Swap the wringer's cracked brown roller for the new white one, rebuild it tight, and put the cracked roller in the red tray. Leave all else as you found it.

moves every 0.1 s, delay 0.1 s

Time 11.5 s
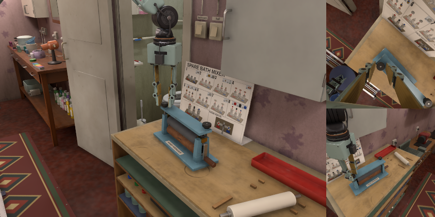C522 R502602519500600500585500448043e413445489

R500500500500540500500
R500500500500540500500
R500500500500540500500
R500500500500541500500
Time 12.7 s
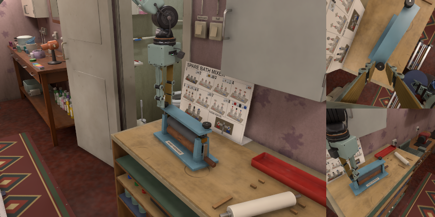C522 R502602519500600500428500431043e413445489

R500500500500540500500
R500500500500541500500
R500500500500541500500
R500500500500540500500
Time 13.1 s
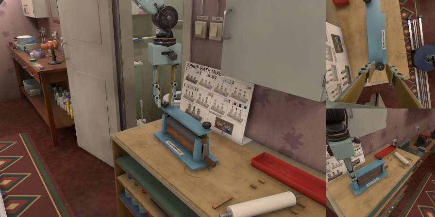C522 R502602519500600500403500477043e413445489

R500500500500540500500
R500500500501540500500
R500500500501541500500
R500500500500533500500
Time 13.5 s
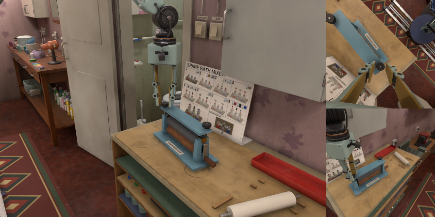C522 R502602519500600500410500543043e413445489

R500500500500517500500
hold
R500500500
hold
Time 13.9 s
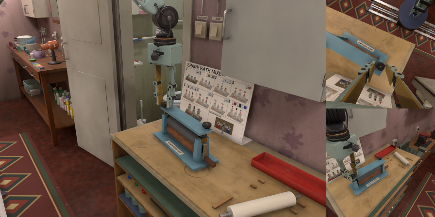C522 R502602518500600500422500563043e413445489

hold
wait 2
R500501500
hold
hold
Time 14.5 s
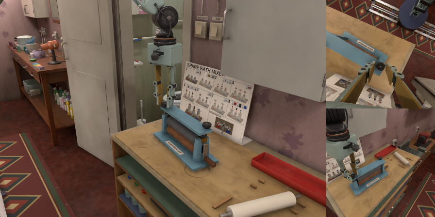C522 R502603519500600500422500562043e413445489

hold
R500500500500500500460
R500500500500500500460
R500500500500500500460
R500500500500500500462
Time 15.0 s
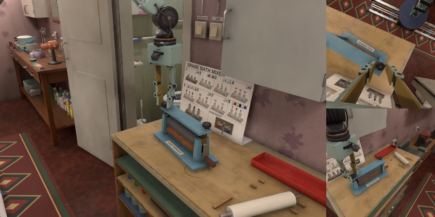C522 R502603519500600500422500562037e413445489

hold
hold
R499500500500498500500
R499500500500485500500
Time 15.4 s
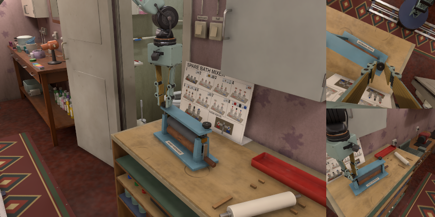C522 R502603519500600500421500562031e413445489

R499500500500469500500
R500500500500461500500
R500500500500459500500
R500500500500459500500
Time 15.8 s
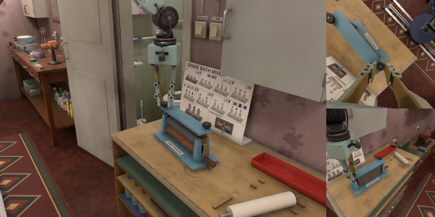C522 R502603519500600500402500522031e413445489

R499500500500459500500
R499500500500460500500
R499500500500460500500
R500500500500459500500
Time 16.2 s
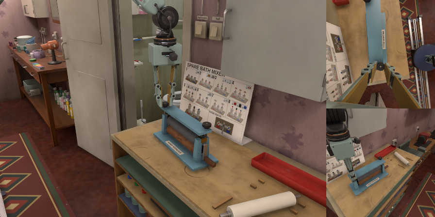C522 R502603519500600500411500455031e413445489

R500500500500459500500
R500500500500459500500
R499500500500460499500
R500500500500460500500
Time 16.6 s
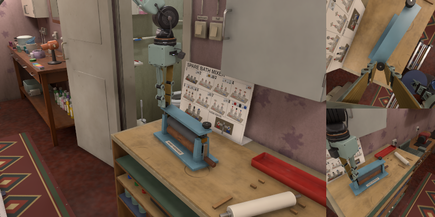C522 R502602519500600500452500412031e413445489

R500500500500459500500
R500500500500459500500
R500499500500460500500
R500499500500460500500
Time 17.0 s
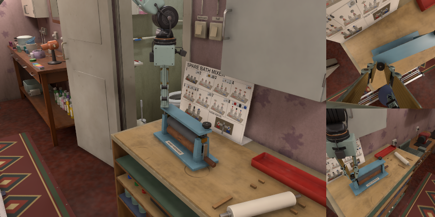C522 R502602519500600500504500400031e413445489

R500499500500460500500
R500499500500459500500
R500499500500459500500
R500499500500459500500
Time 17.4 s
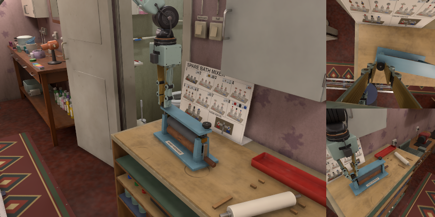C522 R502602519500600500560500420031e413446489

R500499500500460500500
R500499500500460500500
R500499500500460500500
R500499500500459500500
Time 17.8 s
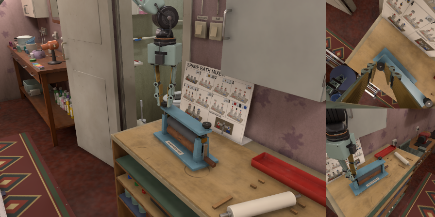C522 R502602519500600500595500468031e413445489

R499499500500459500500
R500499500500459500500
R500499500500460500500
R500499500500460500500
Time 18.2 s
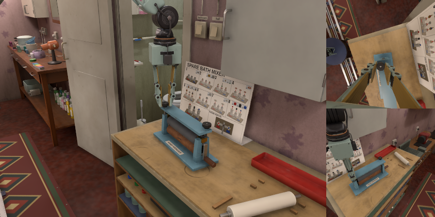C522 R502602519500600500594500535031e413445489

R499499500500459500500
R499499500500459500500
R499499500500460500500
R500499500500460500500
